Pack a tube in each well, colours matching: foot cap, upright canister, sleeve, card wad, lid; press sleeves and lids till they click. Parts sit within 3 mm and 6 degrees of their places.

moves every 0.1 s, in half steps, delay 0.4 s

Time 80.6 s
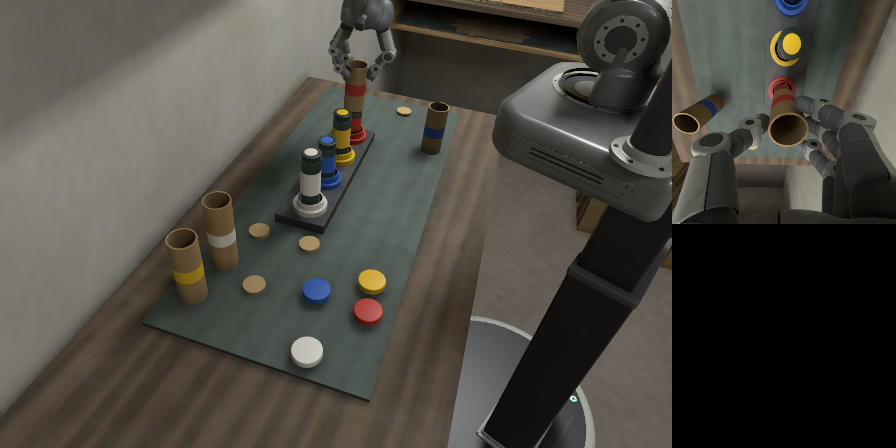C542 R519625525495600502404495527043t500470675i530522676m500537679r470521676e568484471

R502526498498500498500
R504516499
R502510500
R496506501
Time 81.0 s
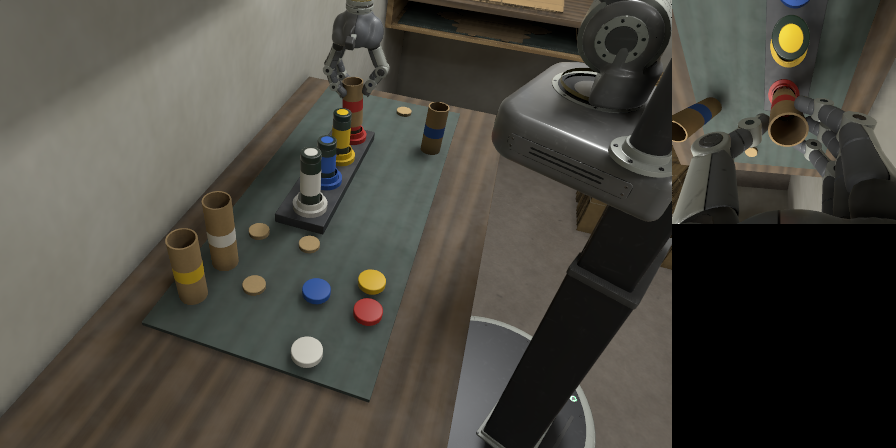C542 R517636526503600500404503527043t500470675i530522676m500537679r470521676e559492475

R491504503
R494506501
R498510500
R500506500
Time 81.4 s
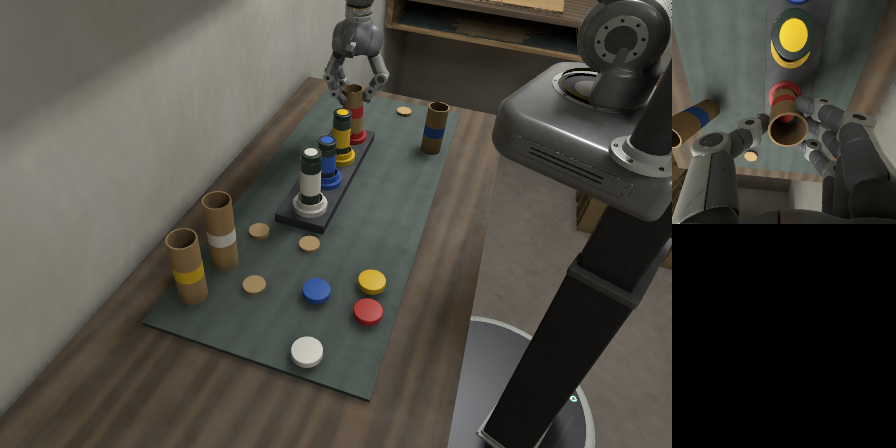C542 R518639526503600499404503527043t500470675i530522676m500537679r470520676e557494477

hold
hold
R511502498502500511500
R519504495505500519500
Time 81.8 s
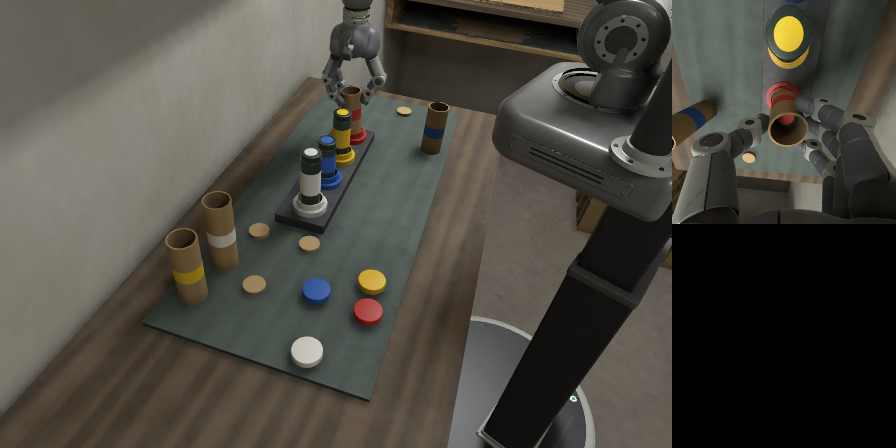C542 R517641526503600499404503527043t500470675i530522676m500537679r470520676e555496478

R517510497504500515500
R506516499
R498524500500500500500
R500526502
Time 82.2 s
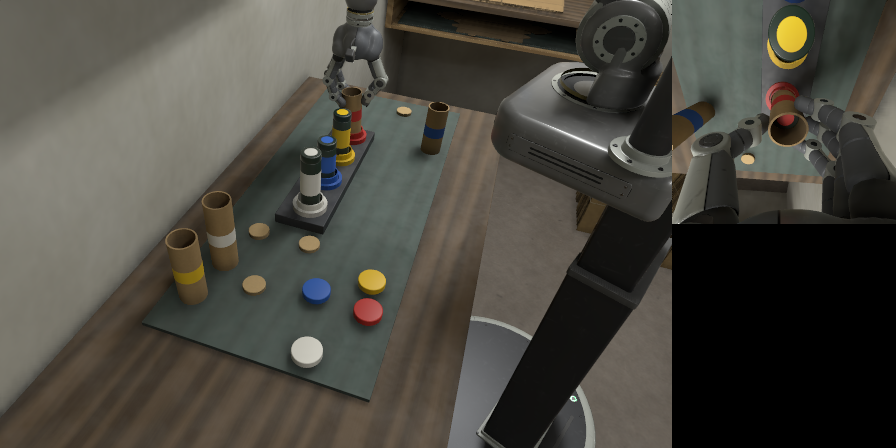C542 R518641526498600501404498527043t500470675i530522676m500537679r470520676e557495478

R502522500
R502526500
R500526500t500517495m500482497
hold
